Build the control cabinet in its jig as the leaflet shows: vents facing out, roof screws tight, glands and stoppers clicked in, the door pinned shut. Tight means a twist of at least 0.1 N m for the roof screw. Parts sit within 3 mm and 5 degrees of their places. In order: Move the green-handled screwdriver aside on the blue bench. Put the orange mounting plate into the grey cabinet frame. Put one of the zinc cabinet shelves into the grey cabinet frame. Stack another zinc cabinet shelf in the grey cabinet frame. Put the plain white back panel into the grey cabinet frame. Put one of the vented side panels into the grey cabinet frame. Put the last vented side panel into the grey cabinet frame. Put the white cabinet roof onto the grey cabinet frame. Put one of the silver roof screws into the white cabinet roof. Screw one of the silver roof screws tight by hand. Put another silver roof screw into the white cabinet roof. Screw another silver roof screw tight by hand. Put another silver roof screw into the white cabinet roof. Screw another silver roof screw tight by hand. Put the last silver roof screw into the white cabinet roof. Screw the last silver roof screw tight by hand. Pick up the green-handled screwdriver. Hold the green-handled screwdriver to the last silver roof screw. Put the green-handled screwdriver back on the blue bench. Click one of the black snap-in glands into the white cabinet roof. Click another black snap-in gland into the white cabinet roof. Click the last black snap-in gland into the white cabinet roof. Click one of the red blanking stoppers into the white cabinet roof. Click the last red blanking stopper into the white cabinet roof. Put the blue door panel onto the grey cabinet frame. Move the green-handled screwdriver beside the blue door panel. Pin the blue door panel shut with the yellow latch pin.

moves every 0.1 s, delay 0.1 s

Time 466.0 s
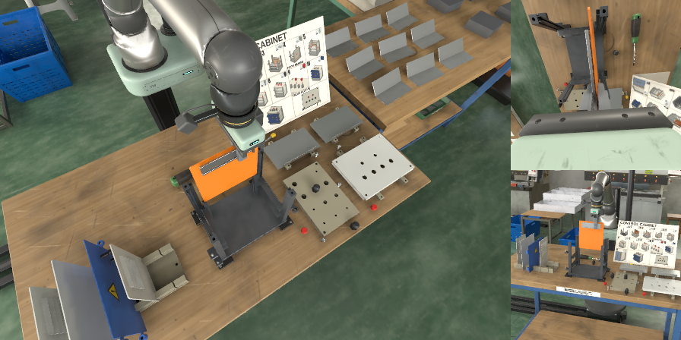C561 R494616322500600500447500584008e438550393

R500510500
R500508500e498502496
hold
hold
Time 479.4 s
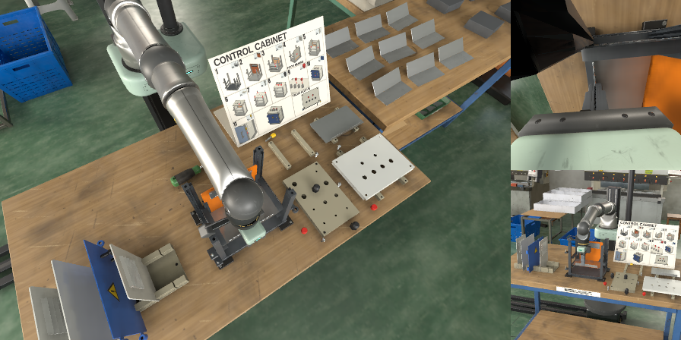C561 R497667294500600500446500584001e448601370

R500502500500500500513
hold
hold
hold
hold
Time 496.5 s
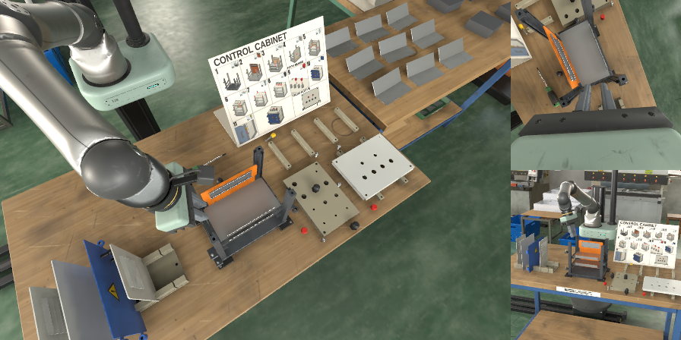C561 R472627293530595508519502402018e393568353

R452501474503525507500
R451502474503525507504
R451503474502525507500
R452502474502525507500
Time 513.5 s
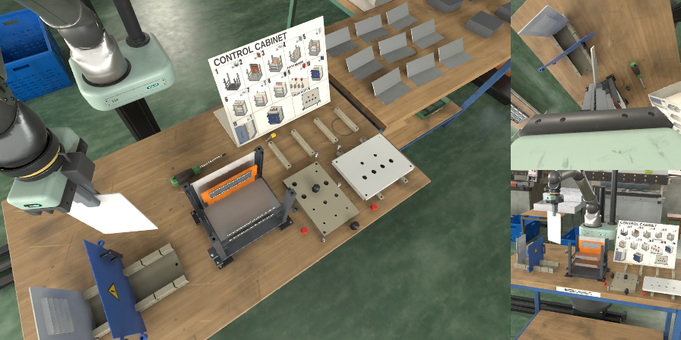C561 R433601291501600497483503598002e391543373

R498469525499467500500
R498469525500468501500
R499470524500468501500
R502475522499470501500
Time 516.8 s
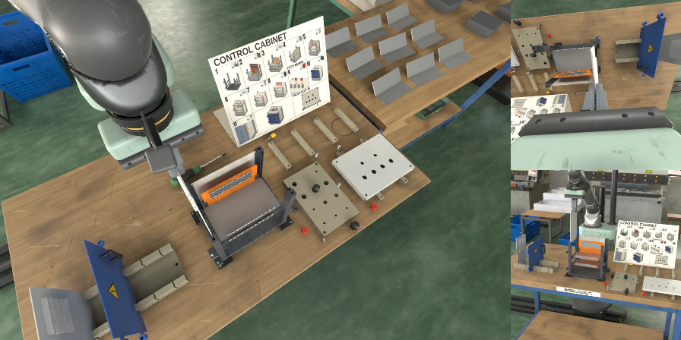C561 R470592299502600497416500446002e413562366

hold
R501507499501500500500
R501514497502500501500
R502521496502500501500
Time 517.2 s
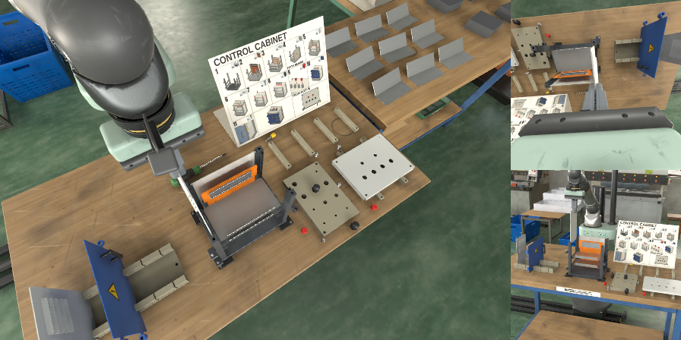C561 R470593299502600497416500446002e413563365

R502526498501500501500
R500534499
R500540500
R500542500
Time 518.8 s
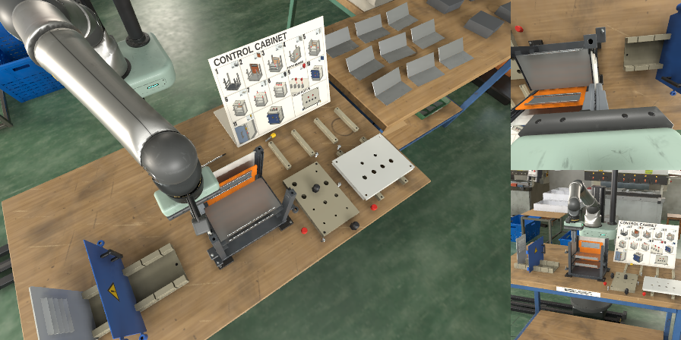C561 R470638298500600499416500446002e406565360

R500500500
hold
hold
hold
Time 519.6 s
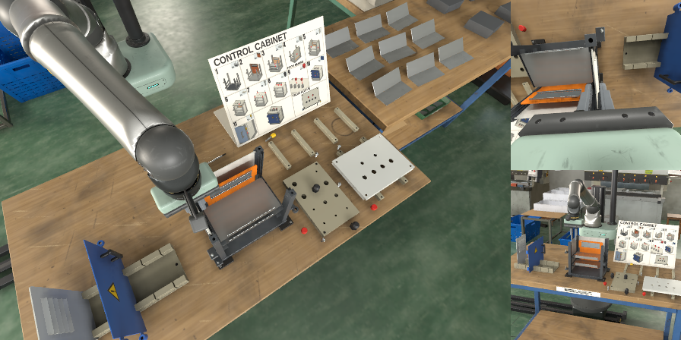C561 R470633298500600500416500446015e406564360

R475481485497500498500
R462496474497500498500
R456503469496500498500
R457502470495500497500
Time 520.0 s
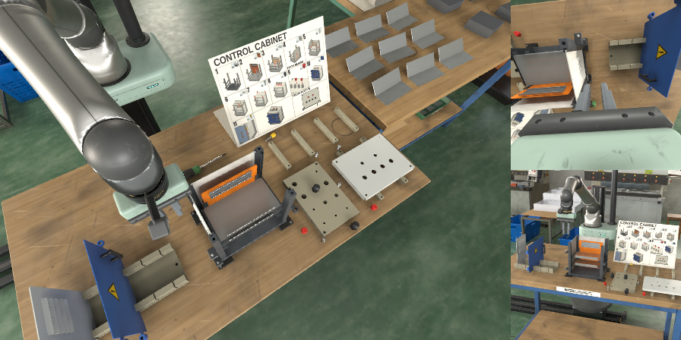C561 R455627288503600494416499446020e395558361

R457501471495500497500e470496494
R457503470496500497503
R457503470496500497500
R456502470495500498503
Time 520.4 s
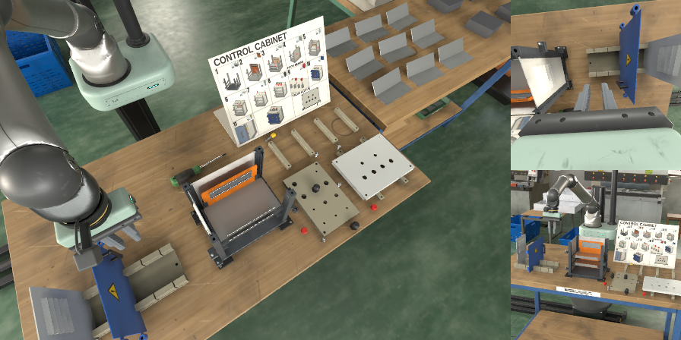C561 R435628275508599488416500446023e383557358

R457502470495500498500
R457502470496500497500
R457502470496500497500
R457502470495500498504
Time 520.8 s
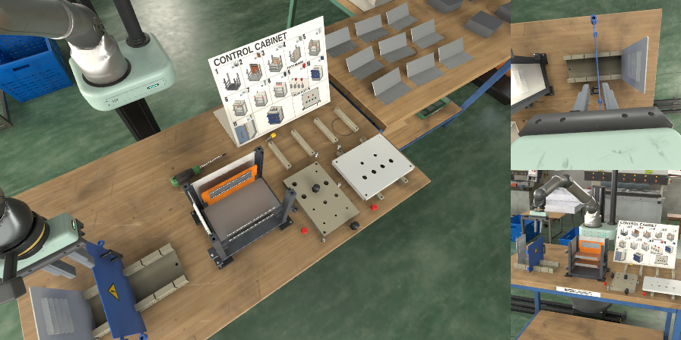C561 R418628264511598482416499446024e375558356

R460502472495500498500
R464502475496500498500
R473501481497500498500
R483501488
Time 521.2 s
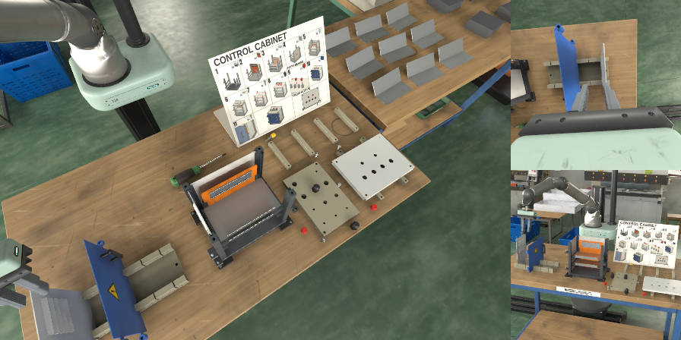C561 R401629252514596476416499446028e367563353

R492500494
Re496502499
hold
hold
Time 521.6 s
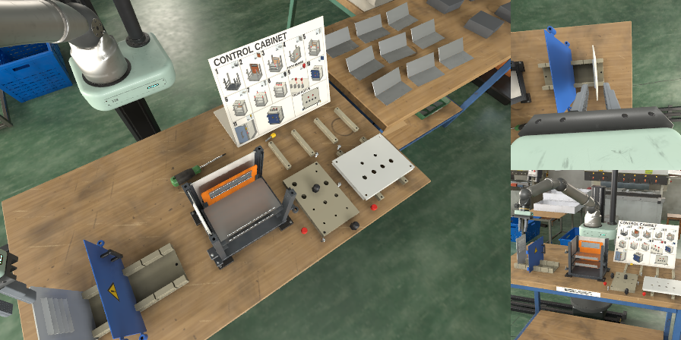C561 R398629250515596475416499446028e365565352

hold
hold
hold
R499507502499500500500
R498514503
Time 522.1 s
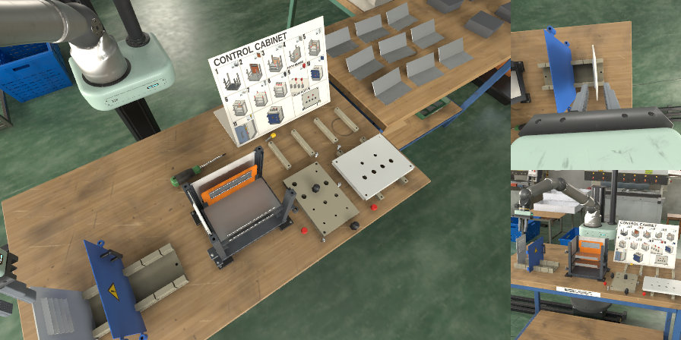C561 R398629250514596475416499446028e364565352

R498518502
R500519499
R501516498
R502511498
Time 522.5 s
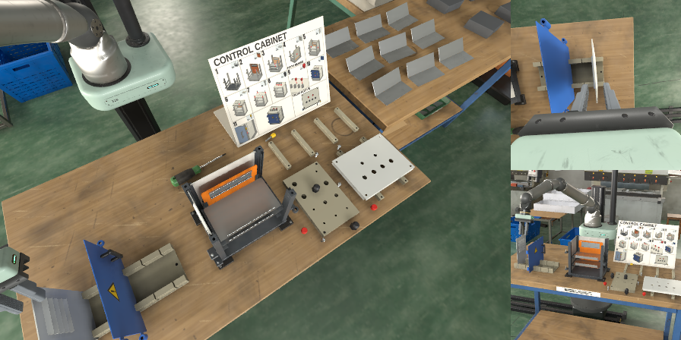C561 R397636251514595474416498446028e363566351

R501506499
hold
R500500500
R500500500500501500472
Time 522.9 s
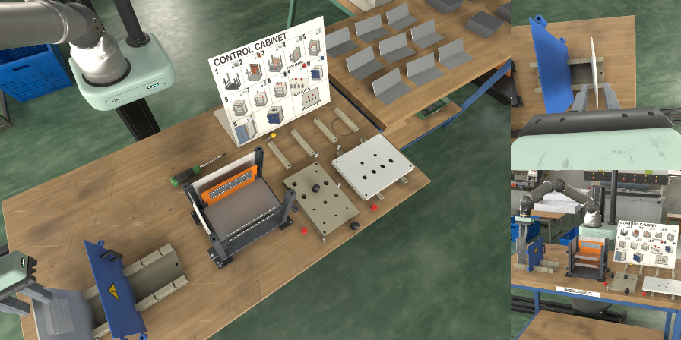C561 R398640250514595474416498446028e363567351

hold
hold
hold
hold
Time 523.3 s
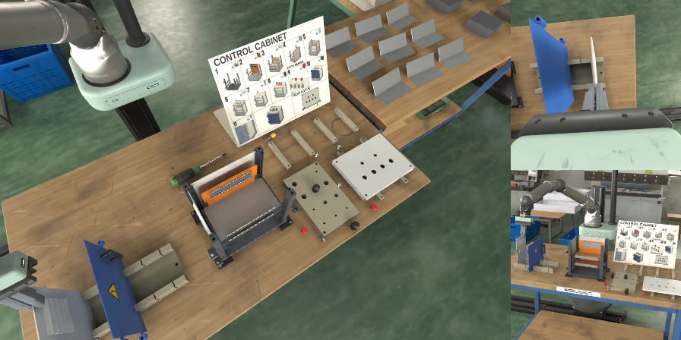C561 R398640250514595474415498447002e363567351

hold
R500490500
R501480500
R503469502
R507462505
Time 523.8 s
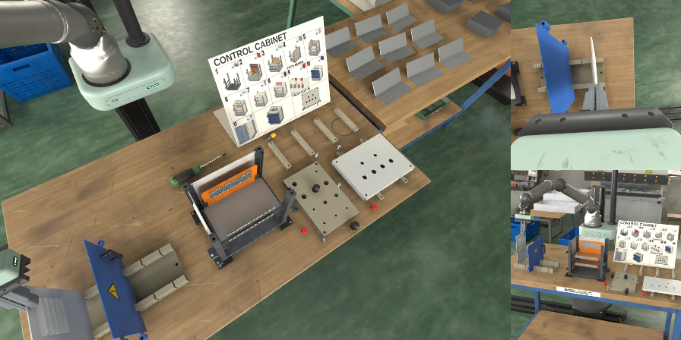C561 R398632250514596474415498447002e364565352

R512455508
R514450510
R515449511
R516449511
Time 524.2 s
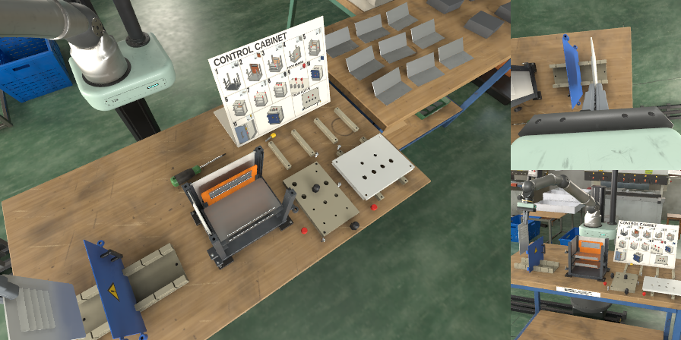C561 R403614254514596474415498447002e367560355

R516449511
R517450512
R520452514
R525457517
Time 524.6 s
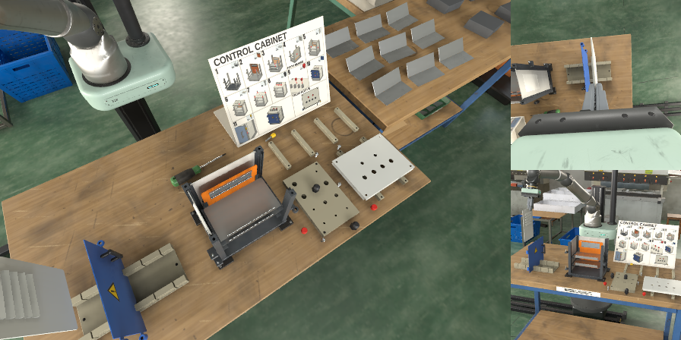C561 R412589260514596474415498447002e376555359

R531466522
R535476525e513491510
R533486523500500499500e508490511
R529495520
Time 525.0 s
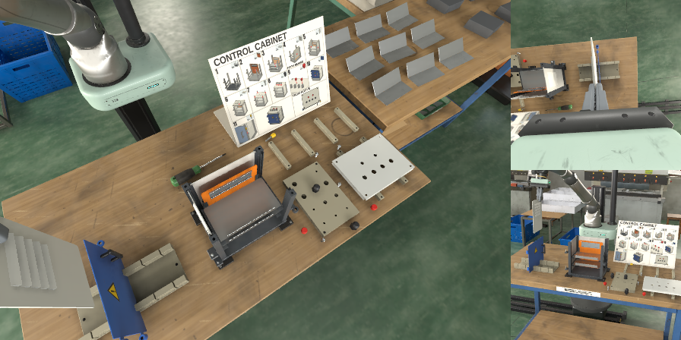C561 R425578269514596474415498447002e382553362

R530499522
R536500526
R541501529
R543502530
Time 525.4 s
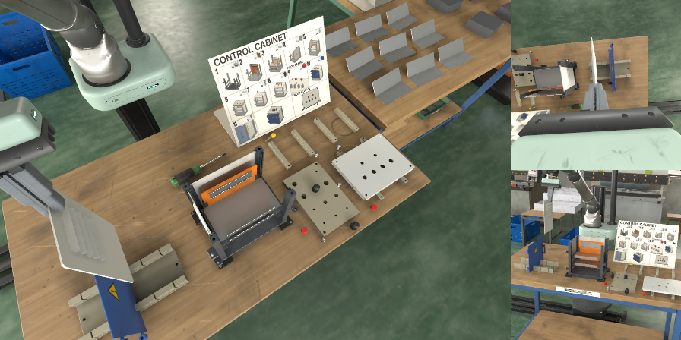C561 R440578279515595474415499447002e385547368

R543502532
R544502532
R544503531
R544504531501499500500
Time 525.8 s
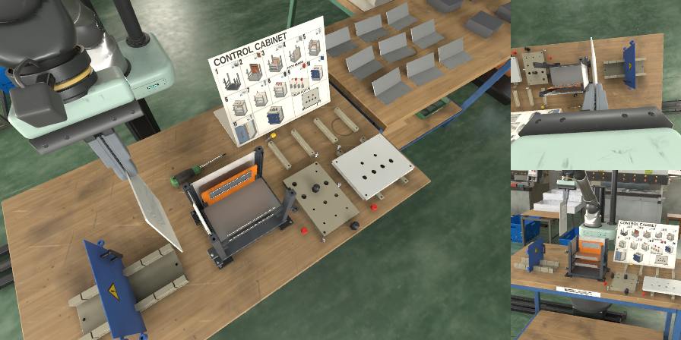C561 R460579293515595474415499447002e392543374

R545504532
R545504532500500499500e520503505
R544503532
R543504531
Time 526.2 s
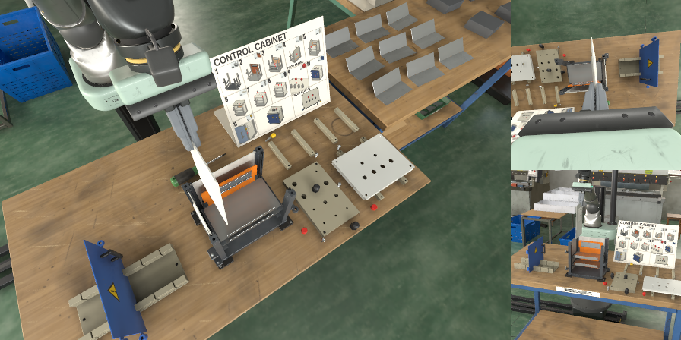C561 R482581308515596475416499446002e404545378

R545504531
R544504531
R542504530
R538503527
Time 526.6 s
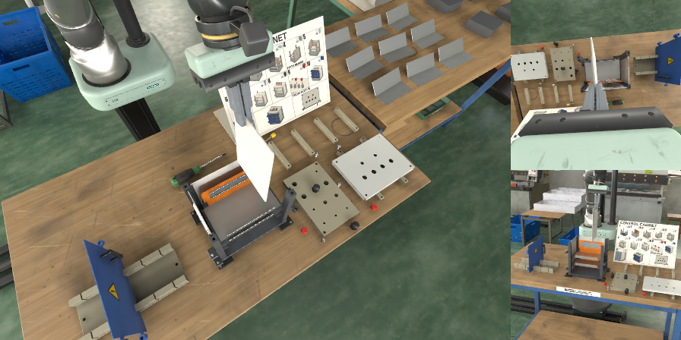C561 R501583322515596475416499446002e418550382

R529502520
R518501513
R508500506
hold
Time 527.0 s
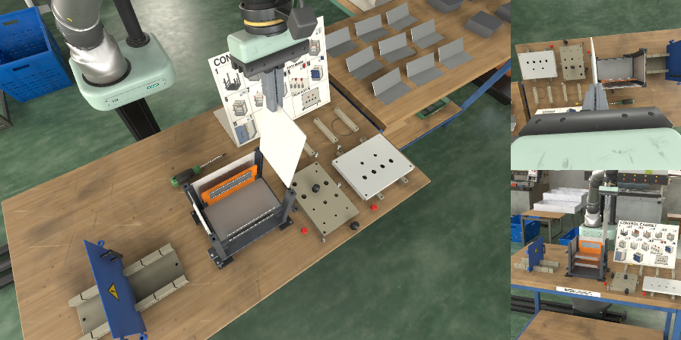C561 R510584328515596475416499446002e425554384

hold
hold
hold
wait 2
R500503500501500499500
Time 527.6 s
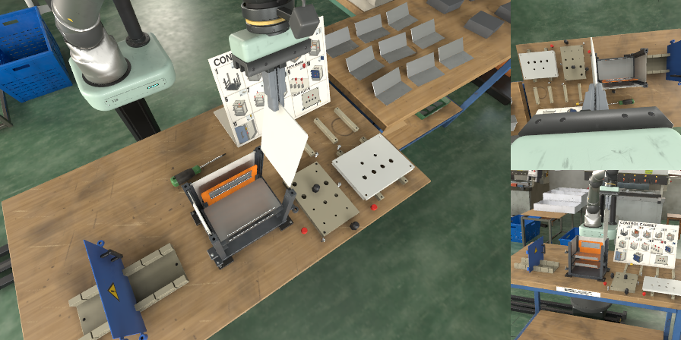C561 R511584328515596475416499446002e426555384

R500507499
R499509499
R500509501
R500508501
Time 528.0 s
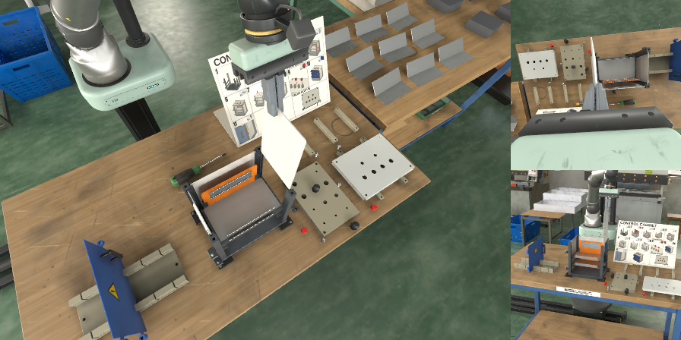C561 R511587328516596476416501446002e424554384

R500507500
R500504500
R500501500
hold
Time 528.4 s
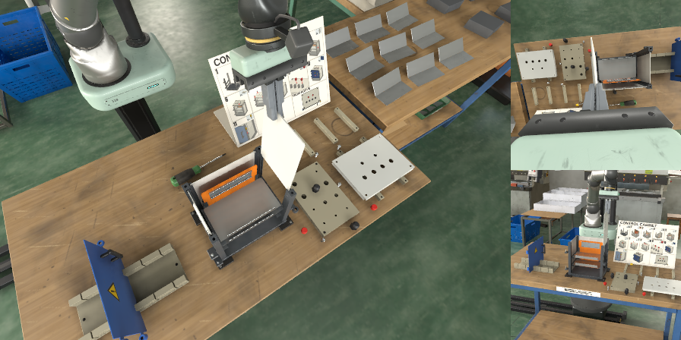C561 R511590328516596476416501446002e423553384

hold
R500507500
R500517500
R500528500
R500535500
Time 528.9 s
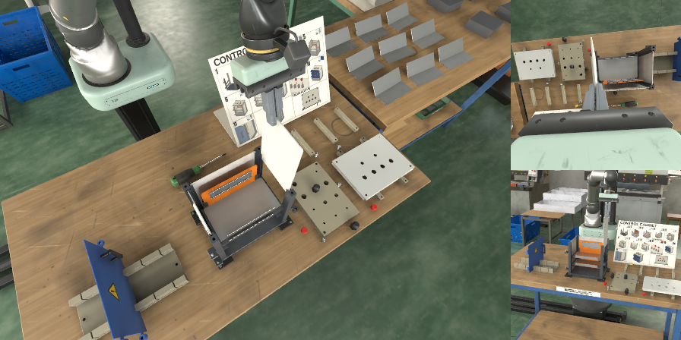C561 R511595328516596476416501446002e422552383

R500539500e494501493
R500540500e496503492
R500541501
R500540501
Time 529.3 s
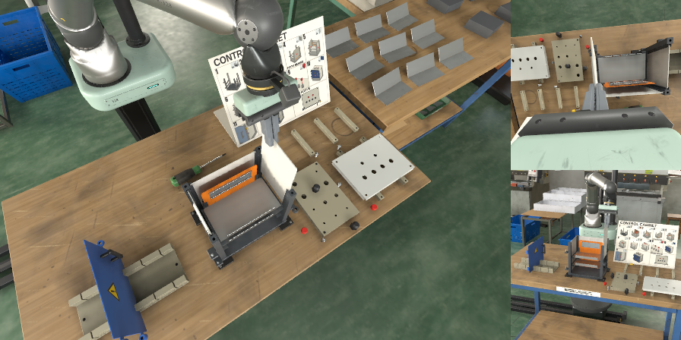C561 R511615328516596475416501446002e419553380

R500540500
R500539500
R500531500
R500521500
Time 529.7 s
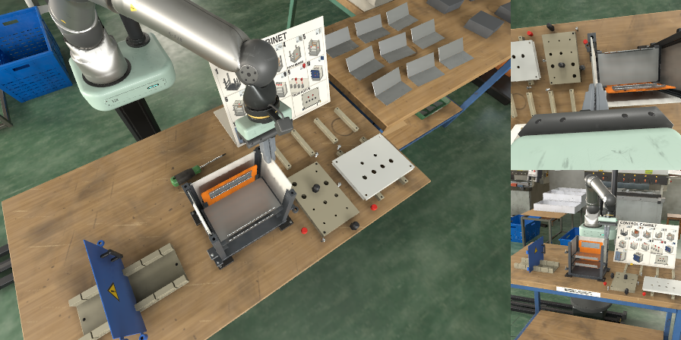C561 R511631328516596476416501446002e420555379

R500514500
R500509501
hold
hold
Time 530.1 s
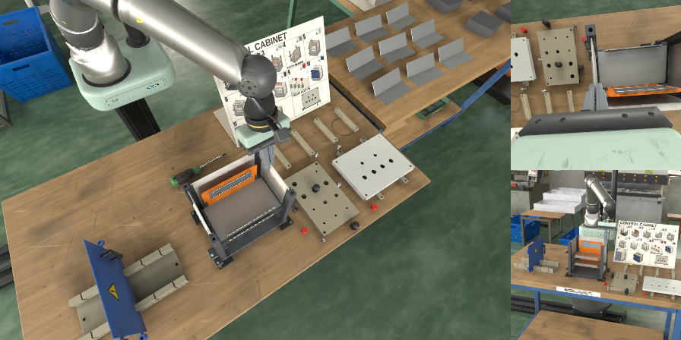C561 R511636328516596475416501446002e421557378

R500500500
hold
R500501500501500500514
R500501500501500500513
hold
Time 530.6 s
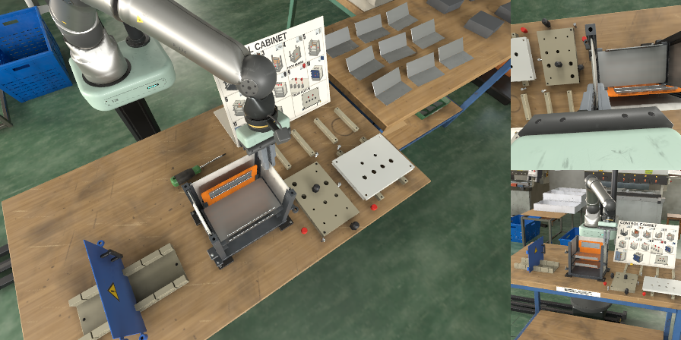C561 R511636328516596476416501446015e421557378

hold
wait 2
R499492501
R499483501500500500507
R498472502
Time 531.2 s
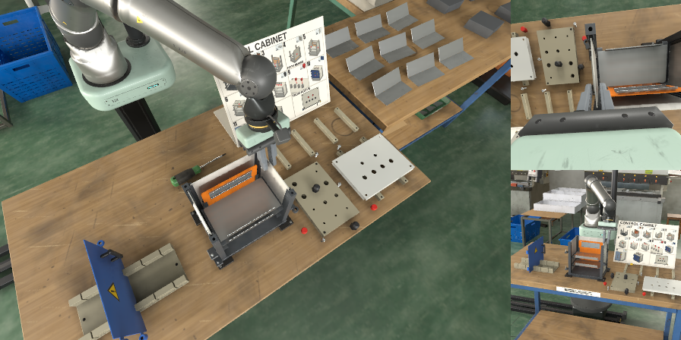C561 R510634328516596476416501446015e421555378

R498466503500500500540
R499461503500500500540
R500462501500500500540e497494503
R500471500500500500540e498497501
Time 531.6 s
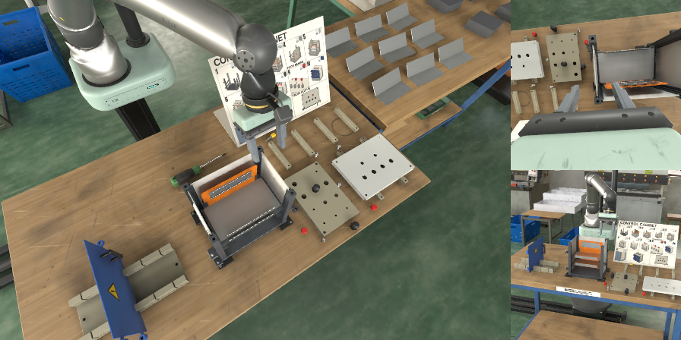C561 R510621329516596476416501446062e419552381

R499481500500500500519e500498502
R500491500e501499501
R501497500e501500500
Re501501500
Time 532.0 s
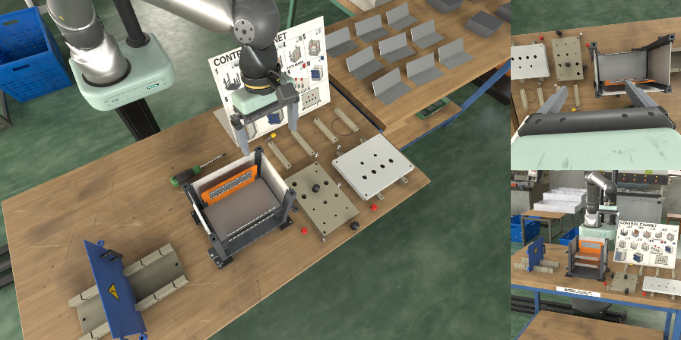C561 R510611329516596476416501446110e418551381

hold
B500502500
B500509500
B499523500
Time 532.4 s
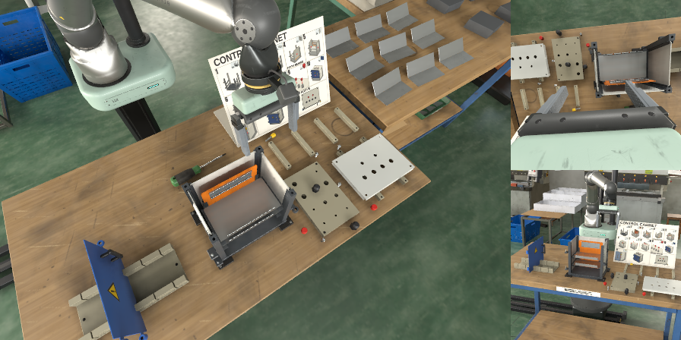C561 R510611329517596476416501446110e419551382

B499538500
B500549500
R501501500 B500554500
B499552500
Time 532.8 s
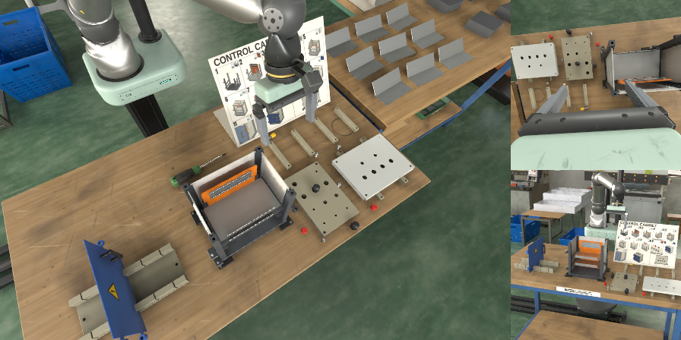C561 R523611337517596476416501446110e431551390

B499544500
B500530500
B500514500
hold
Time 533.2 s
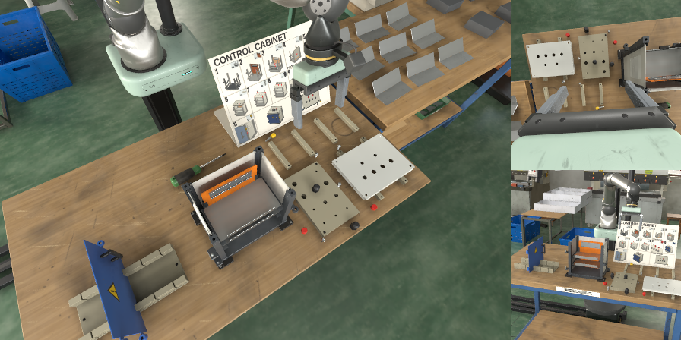C561 R540612348516596476416501446110e448551401

R499499499500500500500
hold
hold
hold
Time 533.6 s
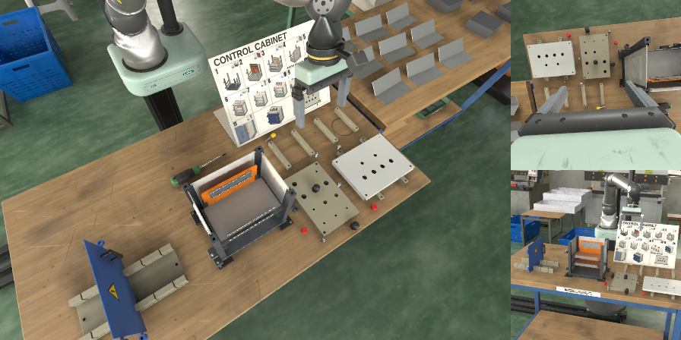C561 R540611348516596476416501446110e448551400

hold
hold
R503502502500500499500
R510505504501500497500
R518510508503499494500
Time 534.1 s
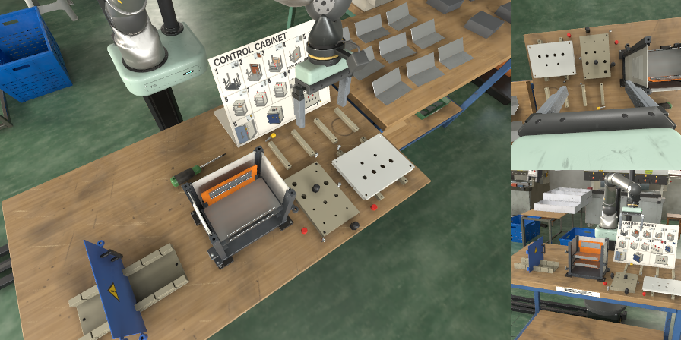C561 R541612349517596476416502446110e449552400

R525514512504499491500
R532517516504500488500e509506501
R539520521506500486500e512507503
R545522524507501484500e513510501
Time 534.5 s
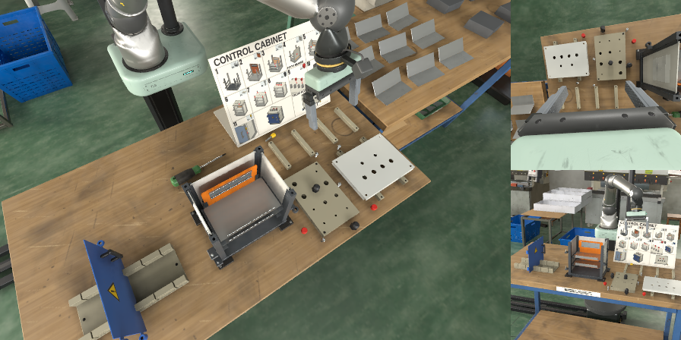C561 R551617353529594481417515446110e451554400

R547521526508503482500e513512500
R549522529509504480500e514513501
R550521529510505479500e515514502
R549520529511508478500e516516503
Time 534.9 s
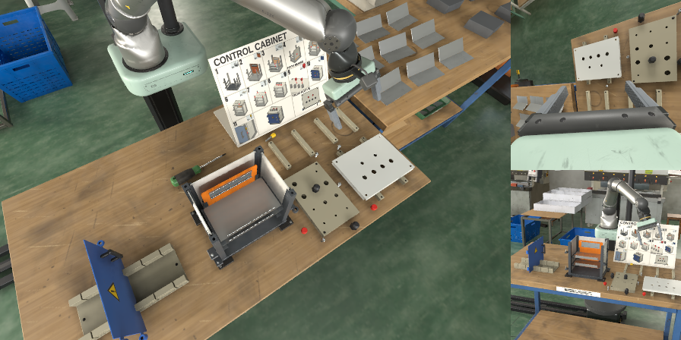C561 R574628366556583491424546454110e459561401

R546519527511510478500e517517504
R541519524511512478500e517517504
R536519519511514479500e517518505
R529519514511516480500
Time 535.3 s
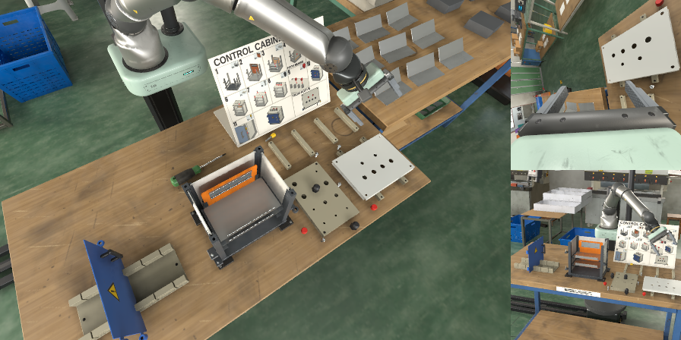C561 R592636376576565492436572473110e465567402

R523520510510517481500
R515520506509518483500e516519507
R508521502507519485500e515519506
R502522498505519487500e514518508
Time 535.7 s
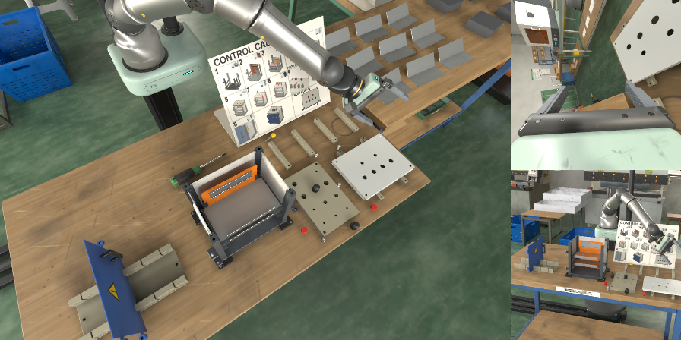C561 R603644380588543480455590499110e473575405

R497522497504517488500e513517509
R493521496503516490500
R490519495502515492500
R489517496501514493500
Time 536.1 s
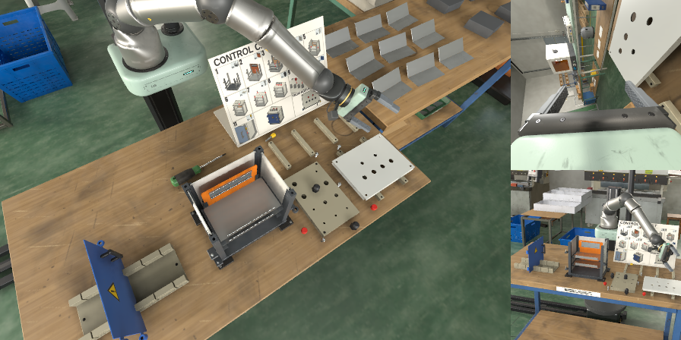C561 R602654379586530459474596515110e479583409

R488513496501512495500
R490511498500509496500
R492507499500506497500
R495505499500504499500
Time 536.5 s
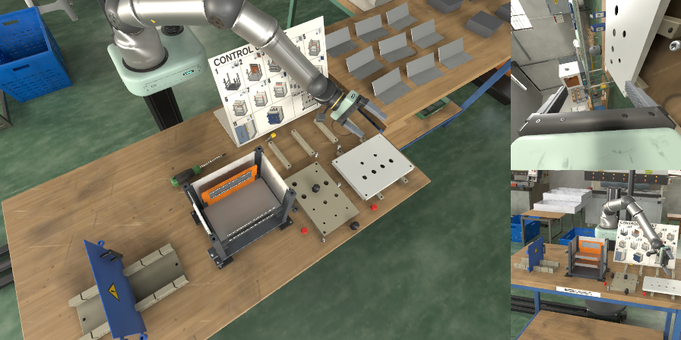C561 R597660378580523444486597519110e482587411

R498502499
hold
hold
hold
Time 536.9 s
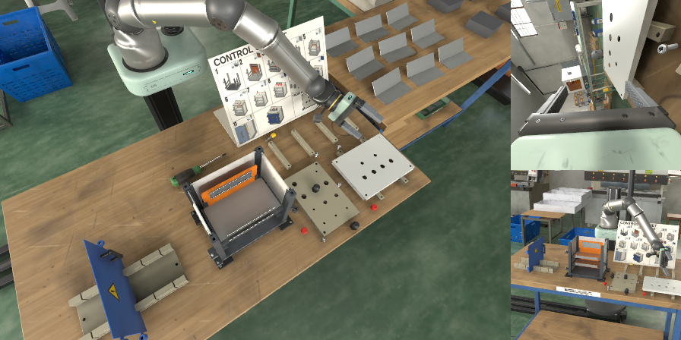C561 R595662377578522441487597520110e482588411

R500504499
R501510498
R501516497
R501518497
R502514495
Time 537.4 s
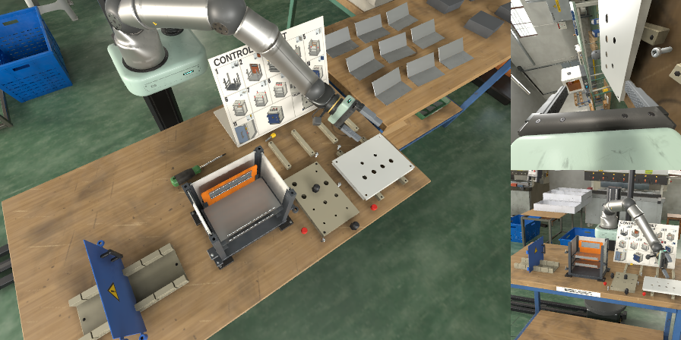C561 R596667376578522441487597520110e483593411

R504508492500500499500
R506504490
R507501489
R506500491
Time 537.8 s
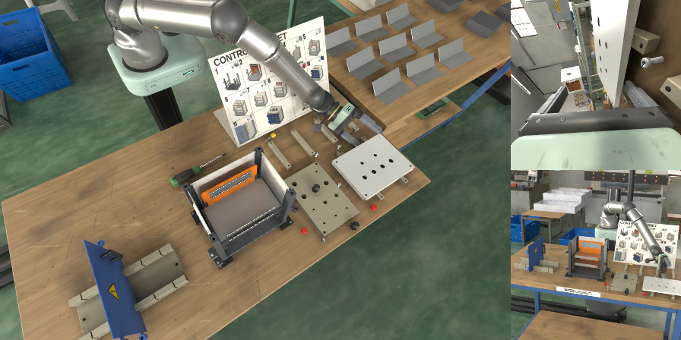C561 R597670373578522441488597520110e484597410

R505499492
R503497495
R501494498499500500486
R499492500
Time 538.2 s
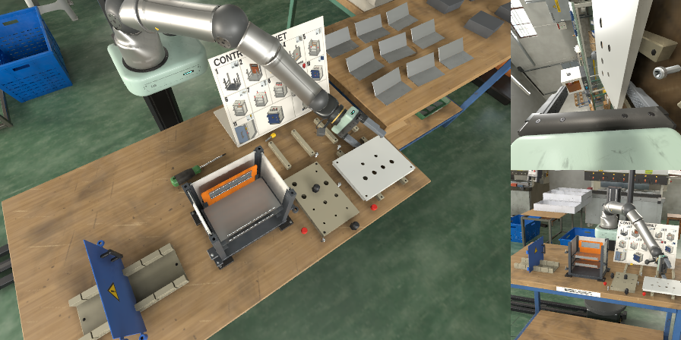C561 R600670370578522441488597520110e484599410

R500492500499500500485
R500492500
R501492500500500499486
R501492499
